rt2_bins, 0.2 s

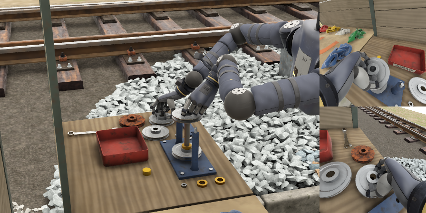R 585 -327 13, 24 36 -90, 83 -56 0, 24, tips 16 18 107, 17 72 108, 6 44 74, -10 40 66, -21 39 60. L 513 -16 187, 36 -25 -90, -56 -83 1, 20, tips 17 -24 108, 17 -74 108, 6 -45 63, -10 -43 56, -22 -42 51. Base. Camera 715 1505 929, -6 -90 -42, -100 7 -1

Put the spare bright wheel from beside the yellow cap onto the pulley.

0 128 128 128 128 128 128 234 129 140 125 129 121 124 128 128 126 128 128 127 128 128 127 128 128 127 128 128 128 241 128 128 128 128 128 128 128 128 128 128 128 128 128 128 128 128 128 128
